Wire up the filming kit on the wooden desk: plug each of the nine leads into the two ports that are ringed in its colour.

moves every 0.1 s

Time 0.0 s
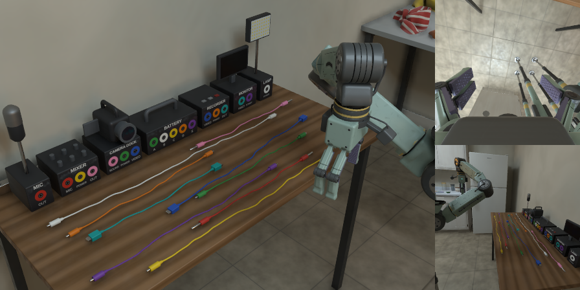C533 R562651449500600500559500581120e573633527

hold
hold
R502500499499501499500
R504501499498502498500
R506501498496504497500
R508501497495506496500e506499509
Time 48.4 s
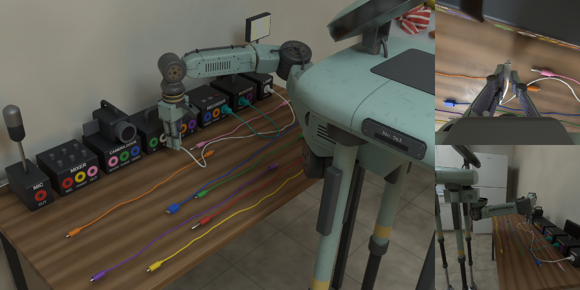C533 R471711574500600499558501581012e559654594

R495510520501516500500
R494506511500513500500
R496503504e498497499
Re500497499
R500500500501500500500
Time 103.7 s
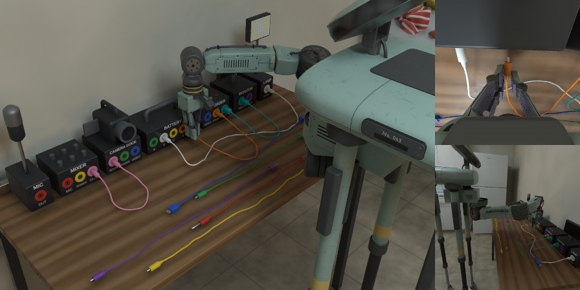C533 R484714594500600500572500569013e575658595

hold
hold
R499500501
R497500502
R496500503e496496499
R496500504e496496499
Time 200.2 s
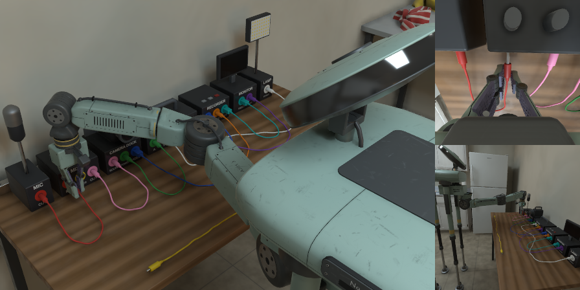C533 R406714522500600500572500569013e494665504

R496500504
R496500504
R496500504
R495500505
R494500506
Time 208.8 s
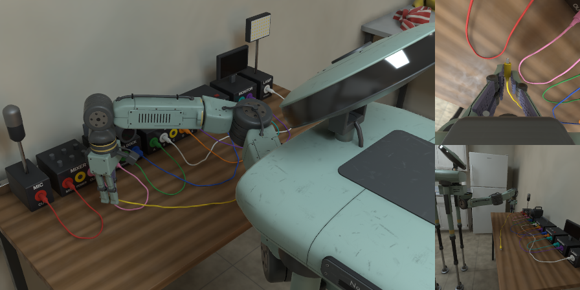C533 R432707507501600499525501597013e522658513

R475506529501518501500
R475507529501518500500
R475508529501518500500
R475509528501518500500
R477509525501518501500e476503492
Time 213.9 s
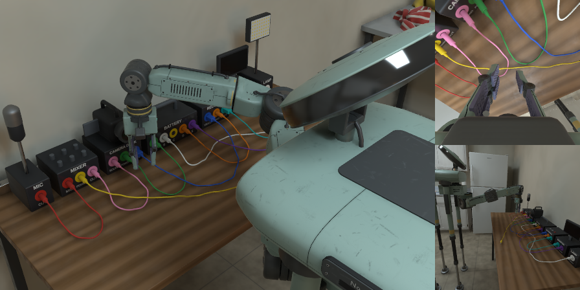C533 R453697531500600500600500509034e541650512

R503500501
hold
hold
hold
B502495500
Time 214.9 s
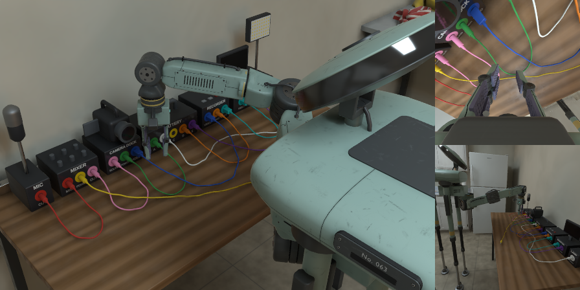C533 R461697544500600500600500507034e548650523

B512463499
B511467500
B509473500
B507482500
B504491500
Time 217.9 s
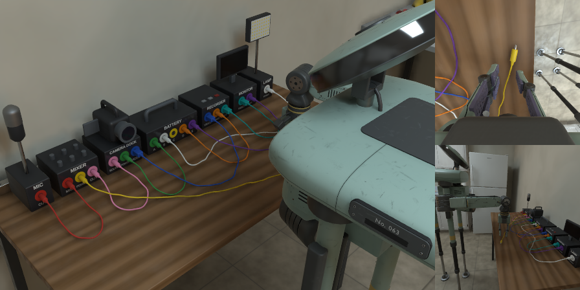C533 R561713559500600500555500417034e627656498

R519515501500513500500
R510512500500511500500
R503507500500507499500
R501503500
hold
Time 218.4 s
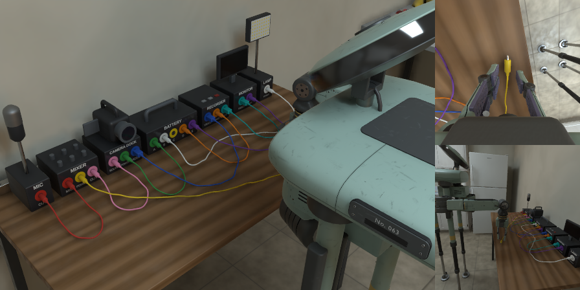C533 R565718559500600500543500410034e629658495

hold
R500504500500500500489
R500508500
R500512500
R500513500
R500509500
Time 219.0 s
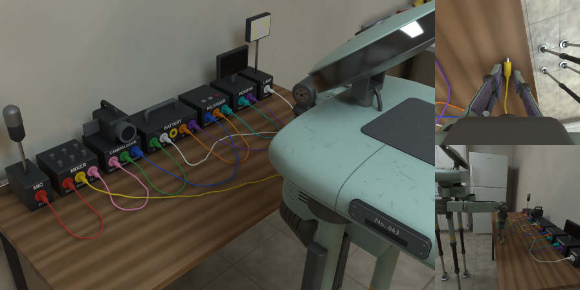C533 R566722559500600500543500410023e630660496

hold
hold
R500500501500500500477
hold
R500500500
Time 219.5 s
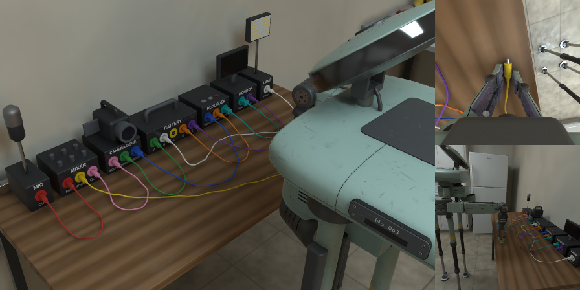C533 R566723559500600500543500410014e630661496

hold
hold
hold
hold
hold
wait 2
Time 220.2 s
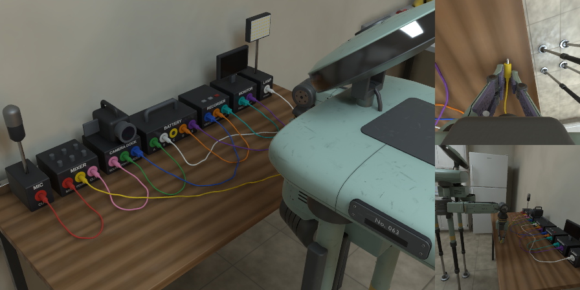C533 R565723559500600500543500410012e630661496

R500494500e499494499
R499488500500499500500e498491499
R495481500500494500500e497491501
R489478501500487500500e494494507
R480479503500483500500e490493513
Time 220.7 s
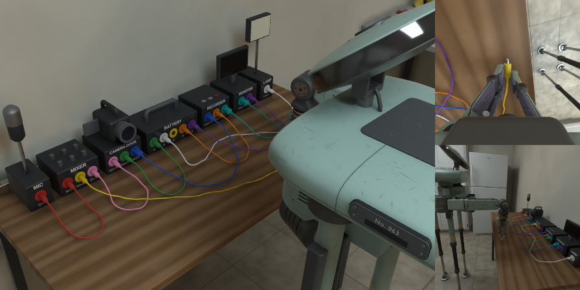C533 R563716559500600500551500414012e629657497

R473482504500482500500e486493519
R468485504499481500500e483495523
R465488504500480500500e481498525
R465492505500481500500e480498524
R464494506500481500500e478499525
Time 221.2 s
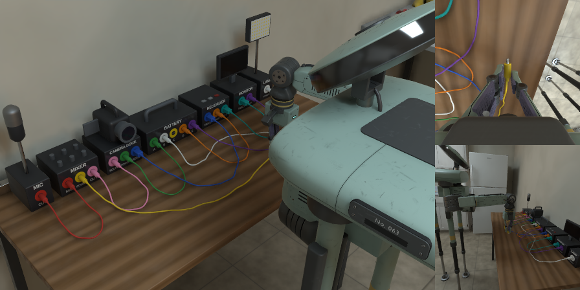C533 R547708562500600500578500437012e619655509

R465496506500482501500e477500524
R465496506500482501500e477502523
R464497506500481500500e475501523
R464498507500481500500e473500522
R465500508501481500500
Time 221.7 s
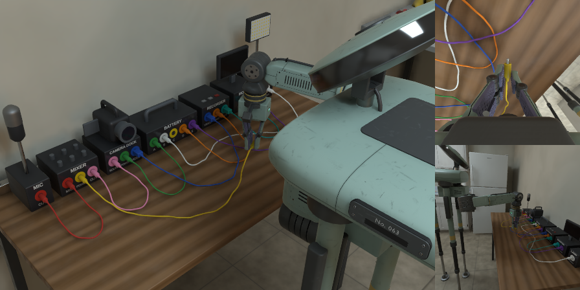C533 R529706565500600499593500464012e606655522

R465500508501481501500
R465500508500481501500
R464501509500481500500
R465503510501481500500e469504517
R465503510501481500500e468502515
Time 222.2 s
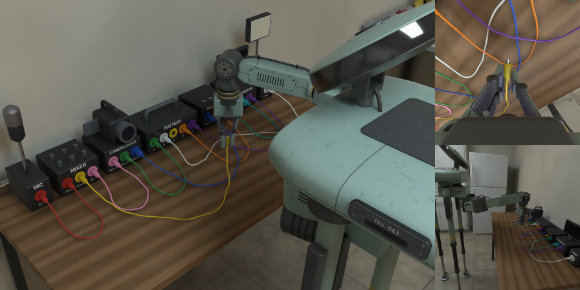C533 R509707571500600500600500502012e590657532

R466503511500481501500e467503514
R465504512500481501500e467506513
R466505513501481501500e468506511
R467506514501481500500e468506509
R469507515501482500500e467506508
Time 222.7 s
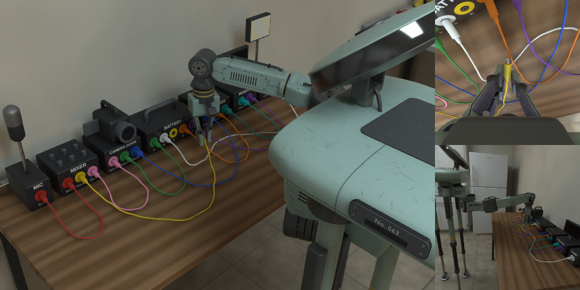C533 R491709577500600499593500536012e572660539

R468508516501481500500e465506507
R472508517501481500500
R476508517500481501500
R484507514500485501500
R490505509501488500500
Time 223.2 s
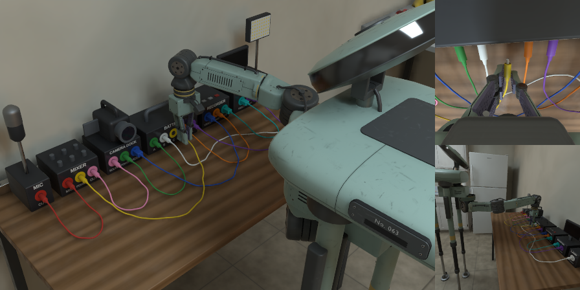C533 R478713586500600499576501565012e556664542

R495502504501493500500
hold
hold
hold
R499499501
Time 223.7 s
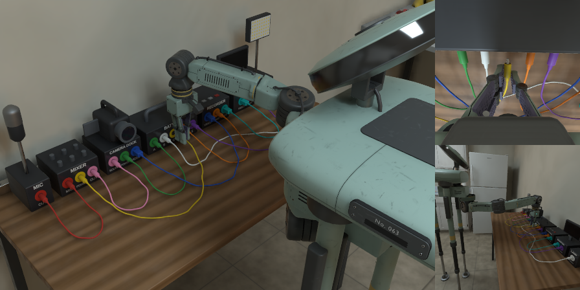C533 R476714587500600500572500569012e554664542

R498500503
R496500504
R496500504
R496500505
R496500505
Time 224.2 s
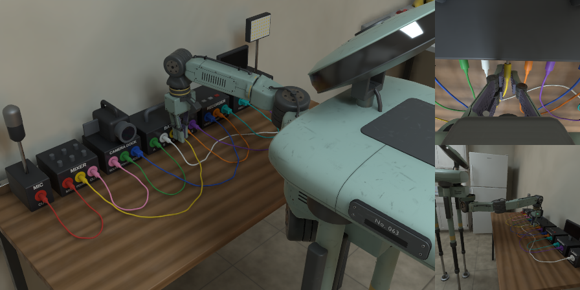C533 R475714589500600500572500569012e551665542

R496500504
R496500504501500500500
R496500504
R496500504
R495500505
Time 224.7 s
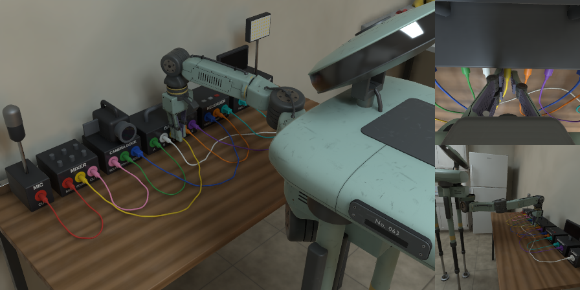C533 R473714591501600500572500569012e548665542

R495499506
R495499506
R494499507
hold
hold
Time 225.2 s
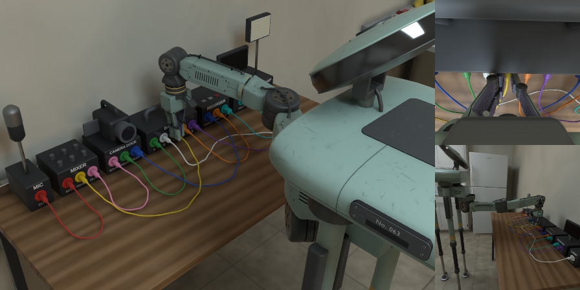C533 R472714592501600499572500569012e544665542

R498499503
R500499501502500502510e508496500
R501499500
hold
hold
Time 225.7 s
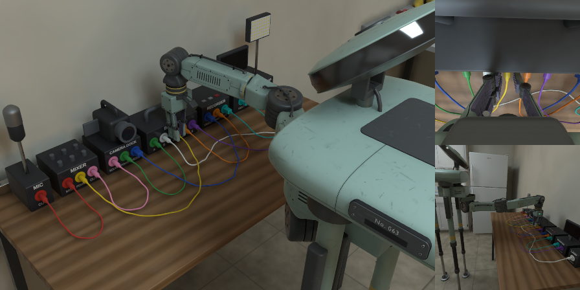C533 R472714592500600500572500570023e547664542

R500498500
R502489498
R504478495
R511473487
R518475478500501500511e527485498
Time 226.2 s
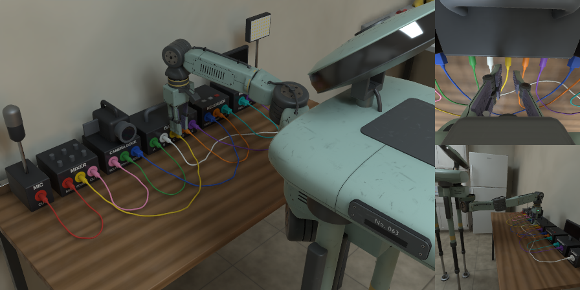C533 R475705588500600501572500569023e550661542

R524478469e538485496
R528479461e541487495
R529481458e543489492
R530483456e540489491
R530485456e539491489
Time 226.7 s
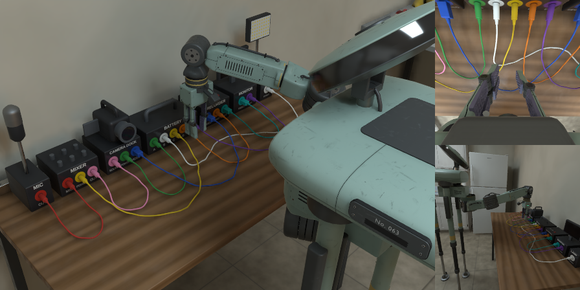C533 R489695567499600502572499569034e571654538

R530486455e536492488
R530487455e534493487
R527489458498501500500e530494487
R524491463e527495487
R519493470
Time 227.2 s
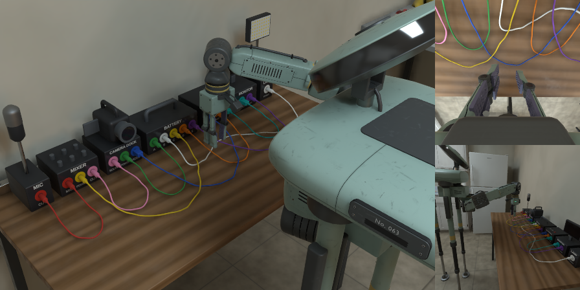C533 R503689546499600501573500568034e589650531

R514495478
R509498485499500499500
R505499492
hold
hold
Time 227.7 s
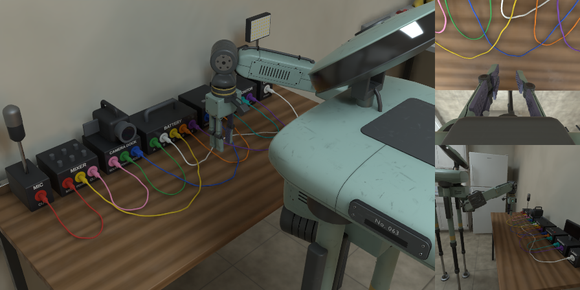C533 R506688540500600500573500568034e593650528

hold
hold
hold
hold
hold
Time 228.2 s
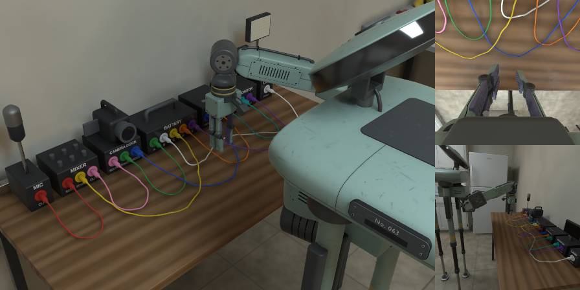C533 R506688540500600500573500568034e593650528

hold
hold
hold
hold
hold
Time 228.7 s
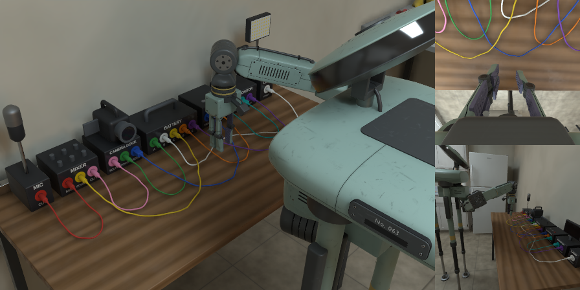C533 R506688540500600500573500568034e593650528

done
